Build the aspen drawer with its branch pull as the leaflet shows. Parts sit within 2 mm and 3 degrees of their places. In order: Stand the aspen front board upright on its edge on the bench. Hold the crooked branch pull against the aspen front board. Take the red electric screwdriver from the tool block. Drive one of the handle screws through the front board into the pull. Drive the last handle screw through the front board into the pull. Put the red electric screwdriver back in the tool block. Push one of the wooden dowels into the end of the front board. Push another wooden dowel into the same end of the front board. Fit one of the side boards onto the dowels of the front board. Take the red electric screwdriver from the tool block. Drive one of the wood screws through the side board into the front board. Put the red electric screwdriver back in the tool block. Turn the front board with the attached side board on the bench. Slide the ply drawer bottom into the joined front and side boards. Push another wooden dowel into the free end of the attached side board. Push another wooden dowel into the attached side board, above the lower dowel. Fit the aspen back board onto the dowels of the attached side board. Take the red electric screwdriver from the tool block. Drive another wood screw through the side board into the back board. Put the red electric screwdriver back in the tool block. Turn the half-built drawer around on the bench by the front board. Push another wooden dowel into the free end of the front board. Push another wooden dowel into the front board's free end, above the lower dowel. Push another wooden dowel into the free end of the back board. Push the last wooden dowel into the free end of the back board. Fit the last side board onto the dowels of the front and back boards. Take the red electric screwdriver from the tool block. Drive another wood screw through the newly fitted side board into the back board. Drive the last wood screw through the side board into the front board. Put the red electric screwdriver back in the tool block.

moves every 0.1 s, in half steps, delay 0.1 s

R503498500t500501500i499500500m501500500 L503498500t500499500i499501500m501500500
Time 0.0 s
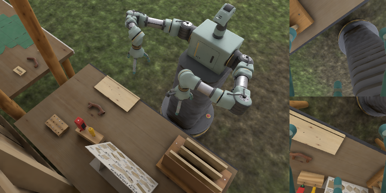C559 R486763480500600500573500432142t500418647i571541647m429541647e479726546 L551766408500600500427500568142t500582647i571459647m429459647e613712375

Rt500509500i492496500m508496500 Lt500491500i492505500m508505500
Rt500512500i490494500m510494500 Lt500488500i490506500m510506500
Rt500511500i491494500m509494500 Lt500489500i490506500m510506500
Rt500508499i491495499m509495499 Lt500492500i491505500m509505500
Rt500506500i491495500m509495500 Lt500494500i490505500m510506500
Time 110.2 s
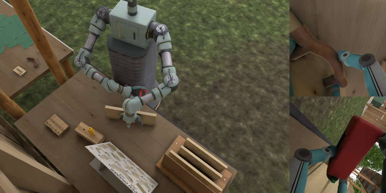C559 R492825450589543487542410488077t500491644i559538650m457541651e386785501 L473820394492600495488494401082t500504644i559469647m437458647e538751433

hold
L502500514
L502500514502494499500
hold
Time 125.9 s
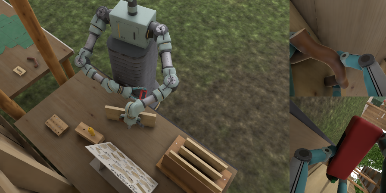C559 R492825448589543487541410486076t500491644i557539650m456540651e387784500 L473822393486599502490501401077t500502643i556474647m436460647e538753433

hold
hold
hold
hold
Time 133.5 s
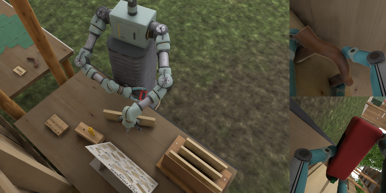C559 R492824447589543487541410485076t500491644i556540650m455540651e387784500 L472822391492599509483507402098t500517646i565463650m428468646e530751432

L496486506492502488500t500497499i502495499m503493502
L494486507491504486500t500495498i509489493m505494502
L494486507491502486500t500498499i509488493m509493503
L496486506491502486500t500501500i510490492m511495503
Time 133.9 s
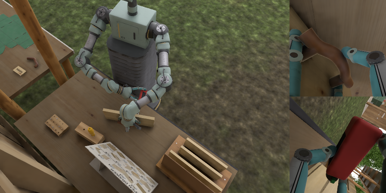C559 R492824447589543487541410485076t500491644i556540650m455540651e387784500 L472821391498600505483505402102t500515645i566460650m427458646e528749432

L498488505491502486500t500503501i511492492m512499503
L500490504494502487500i513496492m511505503
L500492504495502489500t500501501i509500495m497508500
R499496503497502499500 L502492504497502493500i515499492m493511499
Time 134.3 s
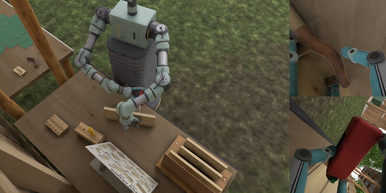C559 R492824447589543487541410485076t500491644i556539650m456540651e387784500 L471819391505600501481502402106t500516646i573454646m433454647e526747431

L502494504496502495500i512498493m489512497
Li502499498m494504498
Li494499502m500497500
Li488497504m505490501
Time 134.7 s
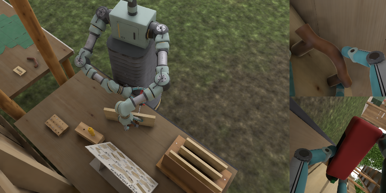C559 R492824447589543486541410486076t500491644i556540650m455540651e387784500 L472819391508600499480500402113t500516646i584455641m425465646e525746431

Li485502505m506491501
Li490505504m504497501
Lm501502501
Li500503501m501504501
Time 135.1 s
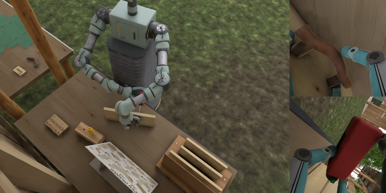C559 R492824447589543486541410486076t500491644i556539650m456540651e387784500 L472819391508600499481500402105t500517646i568456647m429456647e525746431

Li501501500m501505501
L498496505m501502500
hold
Li501500500m500497499
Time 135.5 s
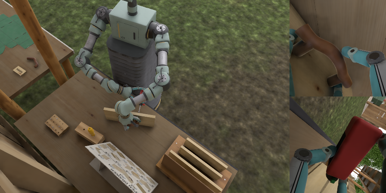C559 R492824447589543486541410486076t500491644i556540650m455540651e387784500 L472819391508600499481500402102t500517646i568459648m430461647e525746431

hold
Lm500498500
hold
hold
R499494507 L499496503501500497500m500501500
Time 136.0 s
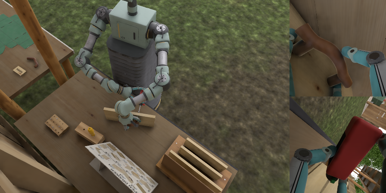C559 R492824447589543486541410486076t500491644i556540650m455540651e387784500 L472819392508600499481500402103t500517646i569459647m430458647e525746431

R500494509 L497494504500500496500
R494496511500498500500
R489496510500496500500 L497492504497500495500
R486496509 Lt500501500i501500500m499500500
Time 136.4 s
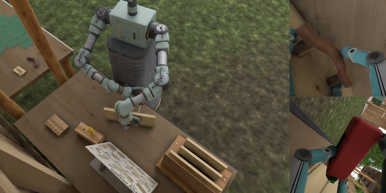C559 R492824448589543486541410486076t500491644i556540650m455540651e387784500 L471819392510600499480501402103t500516646i569459648m430459647e524746431

R487496506500494500500 L497494504498500496500i501500499
hold
hold
R497496504 Li501500500
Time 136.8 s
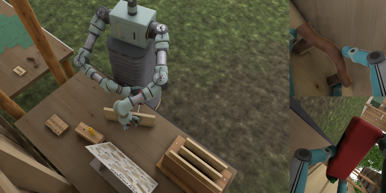C559 R490824449590543489541410487076t500491644i556540650m455540651e386784501 L471818392511599498481500402104t500517646i570459647m429459647e523745431

Li501500500
hold
L500496504
Lt500490500i495503500m505503500
Lt500474489i488507503m512507503
Li484510504m516510504
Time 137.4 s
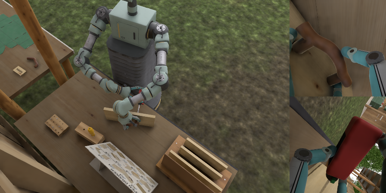C559 R490824449590543489541410487076t500491644i556540650m455540651e386784501 L471818392512599498480500402098t500513646i568460647m432461647e523745431

Lt500473481i481512503m521512503
Lt500467470i478519504m528517504
Lt500465465m528518504
Li479520504m527520505
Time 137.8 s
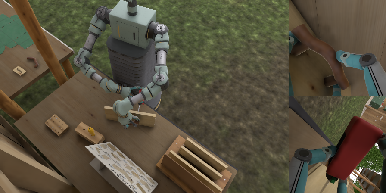C559 R490824449590543490541410487076t500491644i556540650m456540651e386784501 L471818391512599498481500402088t500502642i564458647m436459647e523745431

Lt500469469i478522504m526523504
Lt500471471i478524504m526526504
hold
hold
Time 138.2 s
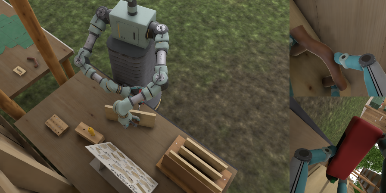C559 R490824449590543490541410487076t500491644i556540650m456540651e386784501 L471818392512599498481501402088t500499640i564455646m436456647e522745431

hold
hold
L500500504500500500500
L501502502503500501500
R499494498500502500500 L500504500504500500500
